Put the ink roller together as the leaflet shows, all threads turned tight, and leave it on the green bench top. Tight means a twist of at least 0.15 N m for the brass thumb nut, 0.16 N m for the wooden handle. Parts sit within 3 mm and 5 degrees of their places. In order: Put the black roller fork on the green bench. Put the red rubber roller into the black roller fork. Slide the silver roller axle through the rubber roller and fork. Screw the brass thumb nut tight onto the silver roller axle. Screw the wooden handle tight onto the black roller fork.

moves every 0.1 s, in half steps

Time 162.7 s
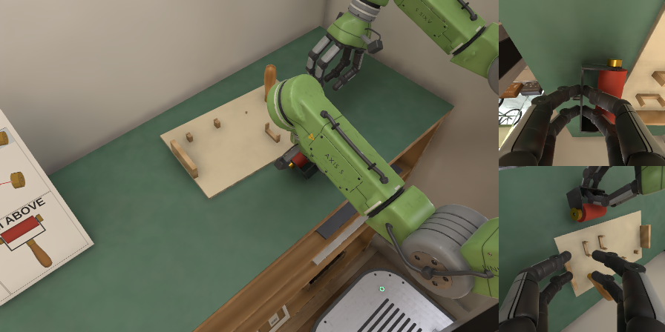C553 R545640421468592478414462466030t518477647i518523646m482523646r482477647e625604386 L545662380532592524443499582000t518505646i518493645m482493646r482505646e571617305

R402488550523498468500 L515514510478500529500
R404488549526498469500 L518514511478500529500
R409490546524498470500 L517514509479500528500t501479488
R416490542522500474500 L517514509483500526500
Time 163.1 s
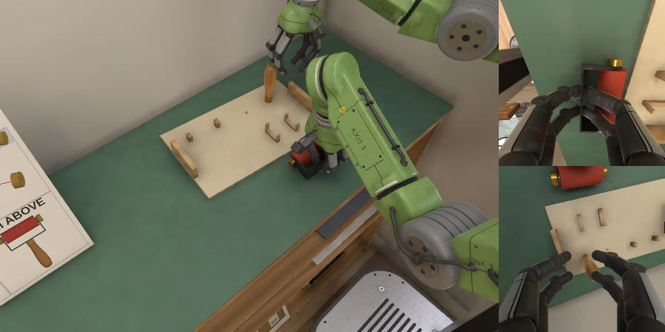C553 R526639433491599492409489460030t518477647i518523646m482523646r482477647e600591397 L547665382510599508443500582000t518505646i518493645m482493646r482505646e571617307

R435490531518500480500 L513510506488500519500
R456492519514500487500 L512506505494500513500
R479494508509500495500 L508502502497500506500
R494496501
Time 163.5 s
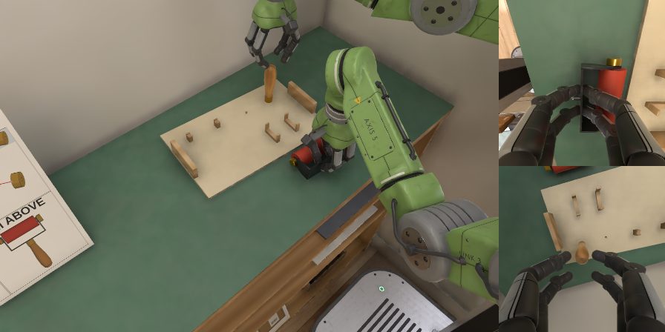C553 R518638437501600499408500460030t518477647i518523646m482523646r482477647e586580401 L548666383501600502443499582000t518505646i518493645m482493646r482505646e571617309

L504500500
hold
hold
hold
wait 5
